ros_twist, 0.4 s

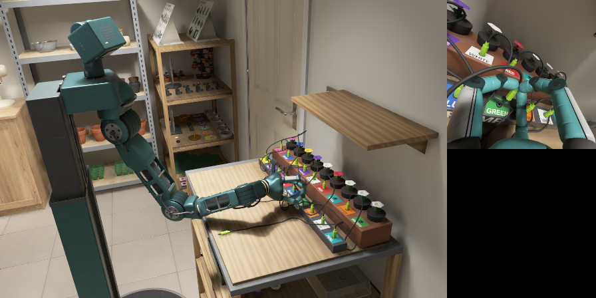R 681 -182 111, 97 -21 -11, -20 -97 12, 3, tips 0 -15 137, 3 2 137, -9 5 135. Base. Camera 115 -1185 808, 23 87 -43, 96 -28 -5

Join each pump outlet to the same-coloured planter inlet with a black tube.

twist: {linear: {x: -0.013, y: 0.016, z: -0.018}, angular: {x: -0.07, y: -0.02, z: 0.00}}
gripper: {position: 0.000}
thumb: {thumb_x: 0.000, thumb_y: 0.000, thumb_z: 0.000}
index: {index_x: 0.000, index_y: 0.000, index_z: 0.000}
middle: {middle_x: 0.000, middle_y: 0.000, middle_z: 0.000}
cmd_vel: {linear: {x: 0.000, y: 0.000}, angular: {z: 0.000}}
